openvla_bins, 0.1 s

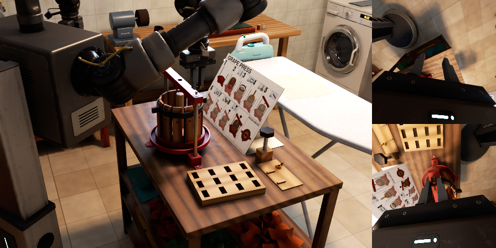R 39 -133 1332, 0 87 49, -90 22 -38, 15. L -452 -306 1595, -1 87 50, 28 -48 83, 44. Base. Camera 1681, 1 -87 -50

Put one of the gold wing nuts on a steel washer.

128 128 128 128 128 128 1 128 128 128 128 128 128 101 128 128 128
